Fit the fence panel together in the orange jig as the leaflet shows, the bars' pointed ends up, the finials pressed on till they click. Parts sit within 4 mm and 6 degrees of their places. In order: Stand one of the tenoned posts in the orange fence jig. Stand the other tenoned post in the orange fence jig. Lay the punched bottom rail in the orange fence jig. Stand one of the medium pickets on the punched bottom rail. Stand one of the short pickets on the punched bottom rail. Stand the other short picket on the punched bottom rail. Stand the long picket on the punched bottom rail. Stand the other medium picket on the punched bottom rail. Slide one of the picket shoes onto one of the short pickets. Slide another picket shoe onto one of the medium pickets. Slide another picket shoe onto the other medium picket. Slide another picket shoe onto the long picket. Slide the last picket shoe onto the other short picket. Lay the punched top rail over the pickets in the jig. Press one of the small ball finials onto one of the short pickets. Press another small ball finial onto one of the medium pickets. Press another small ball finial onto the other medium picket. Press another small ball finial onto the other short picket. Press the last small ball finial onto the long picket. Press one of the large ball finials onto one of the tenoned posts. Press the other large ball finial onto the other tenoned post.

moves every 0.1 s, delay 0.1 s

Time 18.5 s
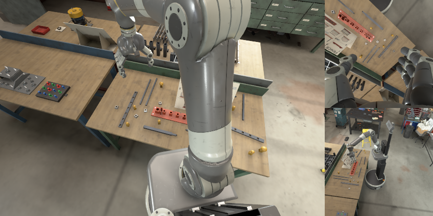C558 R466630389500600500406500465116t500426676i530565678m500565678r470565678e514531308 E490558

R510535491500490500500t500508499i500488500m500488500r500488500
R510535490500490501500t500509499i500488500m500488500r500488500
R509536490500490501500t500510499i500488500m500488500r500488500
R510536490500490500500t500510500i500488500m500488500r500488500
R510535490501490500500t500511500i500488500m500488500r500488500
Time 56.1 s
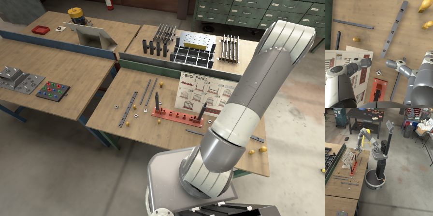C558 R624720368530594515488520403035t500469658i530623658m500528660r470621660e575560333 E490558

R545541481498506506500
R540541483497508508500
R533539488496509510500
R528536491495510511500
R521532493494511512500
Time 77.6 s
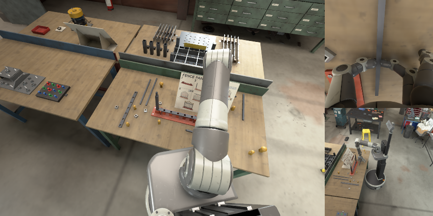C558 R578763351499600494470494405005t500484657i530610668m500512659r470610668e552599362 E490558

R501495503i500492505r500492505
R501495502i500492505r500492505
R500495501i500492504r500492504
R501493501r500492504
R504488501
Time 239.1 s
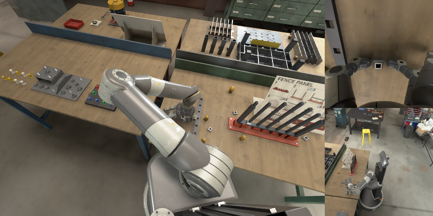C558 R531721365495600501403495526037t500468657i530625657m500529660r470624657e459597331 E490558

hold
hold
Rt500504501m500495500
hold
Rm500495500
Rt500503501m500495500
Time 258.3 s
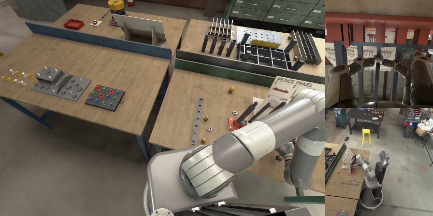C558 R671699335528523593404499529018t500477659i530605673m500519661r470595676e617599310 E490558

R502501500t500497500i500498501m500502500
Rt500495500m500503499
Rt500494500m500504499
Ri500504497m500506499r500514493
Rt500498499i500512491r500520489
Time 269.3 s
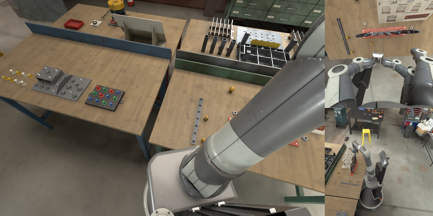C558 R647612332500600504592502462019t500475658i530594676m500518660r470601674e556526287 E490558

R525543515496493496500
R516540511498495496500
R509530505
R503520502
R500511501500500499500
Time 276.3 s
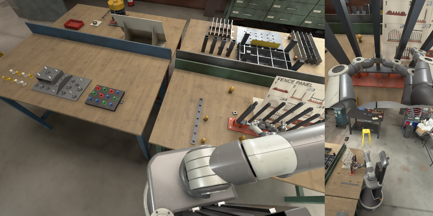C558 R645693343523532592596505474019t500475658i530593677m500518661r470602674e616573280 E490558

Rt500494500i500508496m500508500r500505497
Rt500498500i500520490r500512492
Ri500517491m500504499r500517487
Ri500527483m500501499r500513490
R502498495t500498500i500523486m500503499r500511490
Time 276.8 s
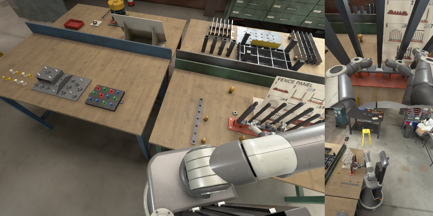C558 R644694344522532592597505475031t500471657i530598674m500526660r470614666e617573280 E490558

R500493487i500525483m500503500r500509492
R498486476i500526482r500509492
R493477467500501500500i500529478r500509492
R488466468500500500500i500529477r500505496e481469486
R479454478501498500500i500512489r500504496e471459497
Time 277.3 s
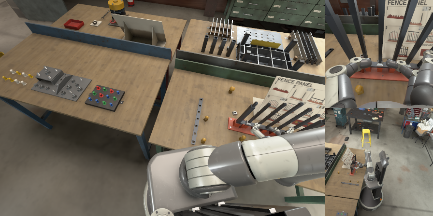C558 R640687333522533592597505475036t500470657i530625657m500529660r470622659e613568275 E490558

R474446492501496499500i500499501r500501498
R474442503500495499500i500497503r500501499
R476441511501495499500i500496504
R477442518501494499500i500497503
R478443521501494498500
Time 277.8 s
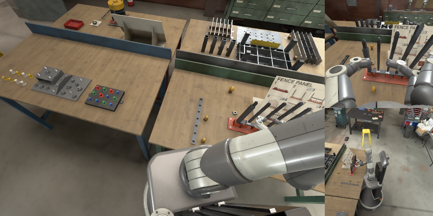C558 R627657333516532593598503482036t500469657i530626656m500529660r470625656e591542275 E490558

R479443523501494498500
R479444525500494499500
R480445526500493499500
R480445526501493498500
R482445526501493498500
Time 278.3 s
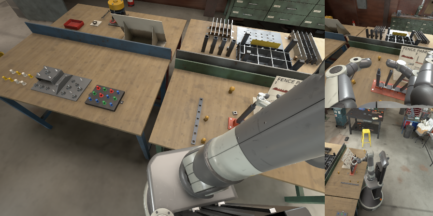C558 R616626346507533594600500493036t500469657i530625657m500529660r470625657e556524275 E490558

R482445527501492498500
R483446529500491497500
R485447532500490496500
R487449535501487496500
R494455537501482495500
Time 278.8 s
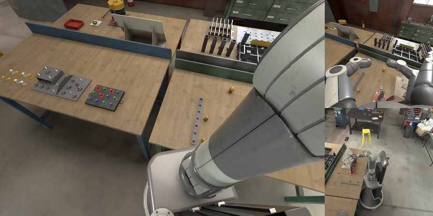C558 R606596363493533594599495510036t500469657i530625657m500529660r470625657e533521269 E490558

R504467537501477492500
R514480534501475491500
R520493529501474491500e563512529
R522504524502474490500
R524510520502475490500
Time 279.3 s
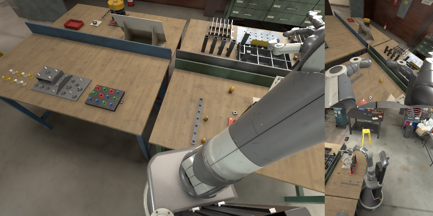C558 R610584380458537583583480552036t500469657i530625657m500529660r470625657e553524279 E490558

R522515521502475489500
R520519521502475489500
R519522520502475489500
R518524519503476489500
R516527517503477488500
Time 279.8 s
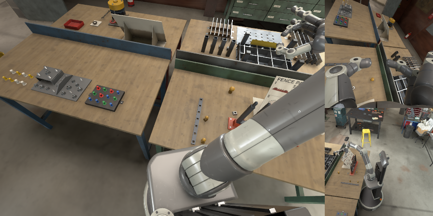C558 R621594391432547556543464583036t500469657i530625657m500529660r470625657e585542295 E490558

R513532515503477488500
R512539511502476488500
R510548506502476487500
R506555502503476487500
R502558496503477488500
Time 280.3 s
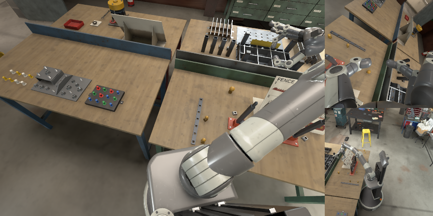C558 R627616396426562525493455589036t500469657i530625657m500529660r470625657e603570312 E490558

R500561493503479489500
R499562489502482489500
R497561487502483490500
R495559486503484490500e496496504
R495560486503484490500
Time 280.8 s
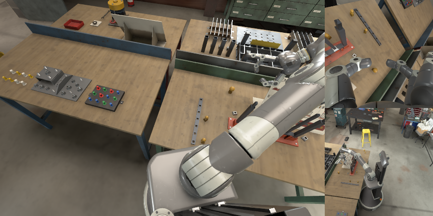C558 R627650390433575502453456576036t500469657i530625657m500529660r470625657e605580319 E490558

R495560485503483489500
R496560486503482488500
R495559487503480487500
R495558488504478486500
R495554490505477486500
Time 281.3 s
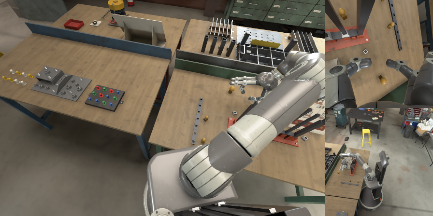C558 R624684382452587486421465551036t500469657i530625657m500529660r470625657e603580321 E490558

R496548492505477485500
R496541494505477485500
R496534496505478486500
R497526498504481487500
R499519499504485490500
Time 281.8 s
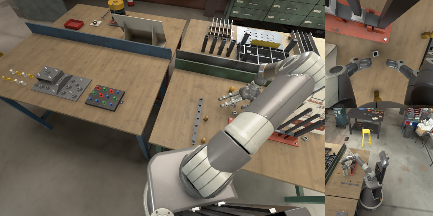C558 R623708378483597480402485510036t500469657i530625657m500529660r470625657e599578325 E490558

R499512500503489493500
R500507499502493495500
hold
hold
hold
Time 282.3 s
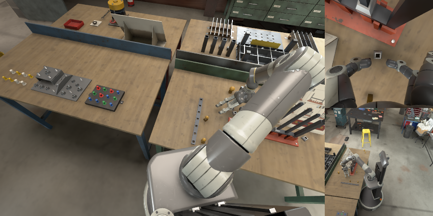C558 R623713378496598482400494494036t500469657i530625657m500529660r470625657e596575327 E490558

R500506500
R500512501
R500517501
R501517500
R500515499
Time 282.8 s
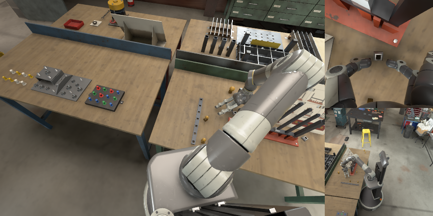C558 R623719378495598482400494495036t500469657i530625657m500529660r470625657e596579329 E490558

R501511500
R500507500
hold
R499502500t500499502
hold
Rt500503502m500496500
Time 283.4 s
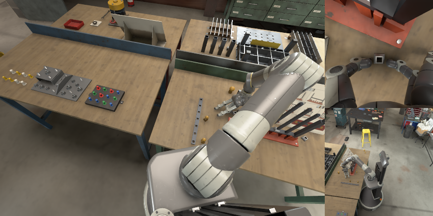C558 R624723378496598483400495495035t500470657i530625657m500529660r470625657e597582330 E490558

Rt500504501m500495500
Rm500495500
Rt500503501m500495500
Rm500495500
Rt500502501m500495500
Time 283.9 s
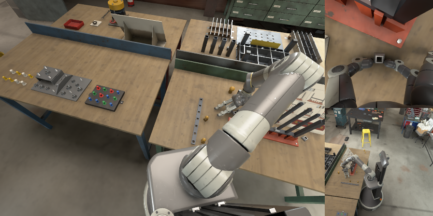C558 R624722379496598483400495495026t500474657i530625657m500523660r470625657e597582330 E490558

Rt500503501m500495500
Rt500501500m500496498r500499501
Rt500507497i500496503m500487493r500495504
Rt500512494i500493506m500478487r500493506
Rt500514493i500492507m500477486r500493506
Rt500515493i500492506m500476486r500492506
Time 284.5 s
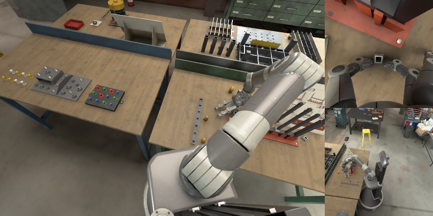C558 R624723379496598483400495495020t500475657i530620661m500519659r470620661e597582330 E490558

Ri500492506r500492506
Rt500515493i500492506r500492506
Ri500492505r500492506
R500502499
R500498499
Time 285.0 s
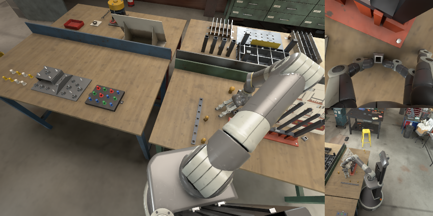C558 R623722379495598483400494495020t500475657i530608670m500518659r470616664e598582330 E490558

R500493499i500495503r500492506
R500489500i500493504r500492505
R500486500t500513493i500493504m500481490r500493504
R501478502500502499500t500509495i500494503m500486494r500495503
R504468503500506499500t500507496m500490495r500494504
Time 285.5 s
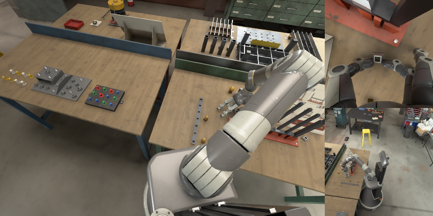C558 R623717378495598483400495495019t500475658i530599675m500518660r470605671e597579329 E490558

R510459507499513500500m500490495r500494503
R515455511499520501500t500508496m500488495r500498501
R517454512500525500500t500510495m500486493r500501499
R517456510500527500500t500511494m500484491r500499500
R515457505500527500500t500513493m500481490
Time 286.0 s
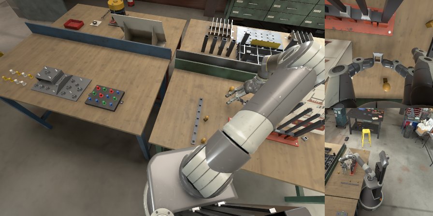C558 R630694383491598485404495529019t500475658i530597676m500518660r470601674e594570325 E490558

R514459501500526501500t500514492m500479488
R511461497500526501500t500516491m500477486r500497501
R510464495500527500500r500497501e498486488
R508467495499527500500t500518490m500475486r500497501e498486488
R507470494499526500500r500498501e496486489
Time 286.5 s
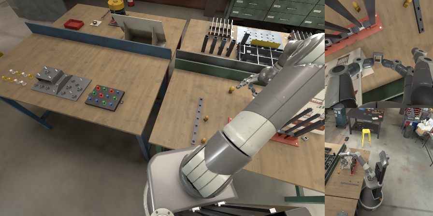C558 R637672383484598492431495572019t500475658i530597676m500518660r470596676e592562320 E490558

R506472494500526500500e494486490
R506474493500526501500
R506475492500526501500
R507476492500526500500
R507477491500526500500
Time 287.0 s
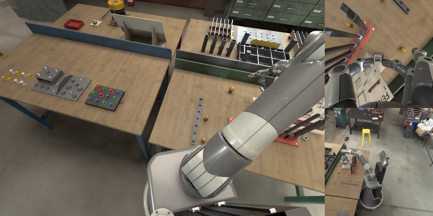C558 R640658379482598500475495597019t500476658i530597676m500518661r470595676e588554314 E490558

R507478490500526500500
R508480490500526500500
R508480489500526500500
R508480485500526501500
R509480482500526501500
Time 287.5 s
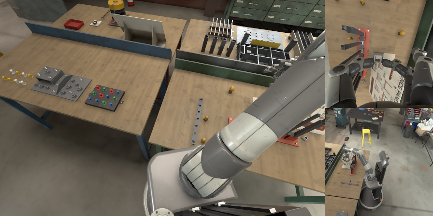C558 R644646374485598509525495597019t500476658i530597676m500518661r470595676e583547308 E490558

R510481478500527500500
R510482474500526500500
R510481470500526500500
R512481467500526500500
R512483464499526500500
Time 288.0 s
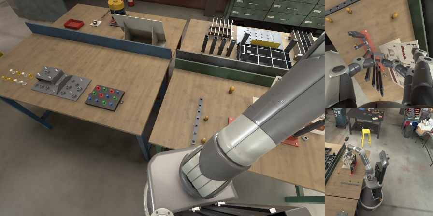C558 R650636360491598516570495571019t500476658i530597676m500518661r470595676e577538301 E490558

R511485464499526500500
R509488468500526500500
R508491473500526500500
R506496478499526500500
R505500484499526500500
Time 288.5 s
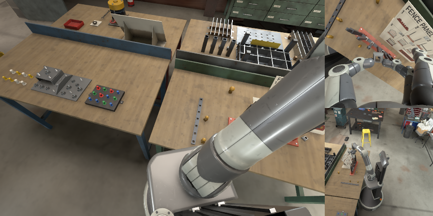C558 R656629343500598518596495528019t500476658i530597676m500518661r470595676e569532294 E490558

R504503488500526500500
R502505491500525500500
R501507495500522500500
R500507498500519499500
R500506499499514499500
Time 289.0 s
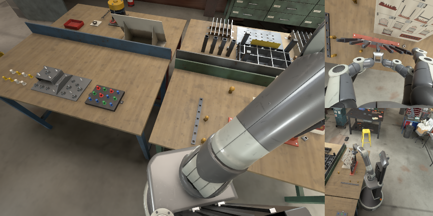C558 R658632337508598516598495482019t500476658i530597676m500518661r470595676e565530293 E490558

R500503500500509500500
R499502500500504500500
Rt500516490i500499500m500477487r500499500
R500499500t500513492i500498501m500482491r500497501
R500499500500500500500t500509495i500497501m500488495r500496501
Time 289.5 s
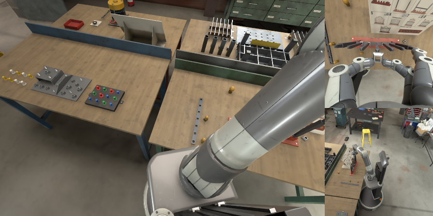C558 R657633337510598515595495471019t500476658i530596676m500518661r470594677e564530294 E490558

R500500500r500499501
R501504503500499504500i500499500r500501500
R502509506501499508500
R503516507501499509500
R502519506501498508500
